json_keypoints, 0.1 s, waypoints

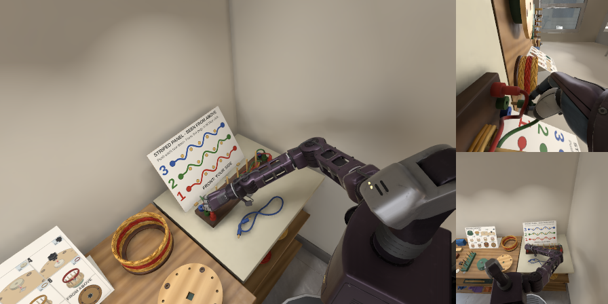R 590 -102 87, 77 8 -63, 8 97 22, 4, tips 10 26 105, 15 49 107, 5 37 53, -9 36 47, -18 35 42. Base. Camera 155 301 908, 43 -59 -68, -84 -53 -8
{"arm": {"points": [497.7, -111.9, 162.9, 589.4, -114.0, 84.5, 591.3, -90.4, 90.0], "thumb": [10.4, 26.1, 105.3], "index": [15.1, 48.5, 107.0], "middle": [5.5, 37.5, 52.8], "ring": [-8.8, 36.2, 46.5], "little": [-18.4, 35.3, 42.3]}, "base": [0.0, 0.0, 0.000]}

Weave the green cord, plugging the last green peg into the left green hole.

{"arm": {"points": [497.2, -112.1, 154.0, 589.3, -112.5, 76.4, 590.9, -93.1, 80.8], "thumb": [13.9, 41.2, 100.6], "index": [16.1, 33.1, 101.7], "middle": [5.5, 37.5, 52.7], "ring": [-8.6, 36.2, 47.1], "little": [-18.1, 35.3, 42.4]}, "base": [-0.1, 0.1, 0.000]}
